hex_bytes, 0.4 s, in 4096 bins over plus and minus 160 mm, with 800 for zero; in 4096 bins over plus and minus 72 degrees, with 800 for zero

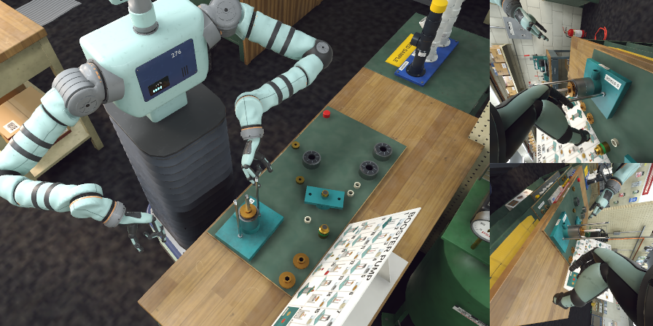R -295 981 473, 24 82 -52, 91 0 42, 32, tips 12 8 104, 12 70 106, 5 37 62. L -1 992 679, 55 74 -38, 56 1 83, 32, tips 12 -8 105, 12 -70 106, 5 -37 61. Base. Camera 1144, -4 80 59, 100 5 0

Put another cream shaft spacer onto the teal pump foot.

8008008008008008009908008008008008008008008008006FC8B3BF57A48077A998B80080080080080080080080B80C800800800
